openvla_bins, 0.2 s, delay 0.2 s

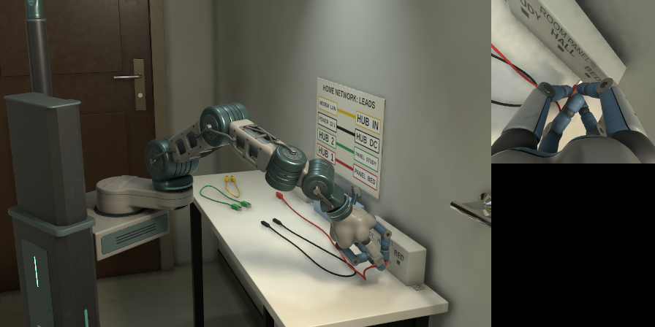R 303 227 1413, 56 74 38, 29 26 -92, 10, tips 0 -14 159, 22 0 157, 0 15 160, 12 0 137. Base. Camera 666, 0 -96 -28

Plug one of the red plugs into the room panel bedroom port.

128 128 128 128 128 128 0 128 128 128 128 128 128 128 128 128 128 128 128 128 128 128
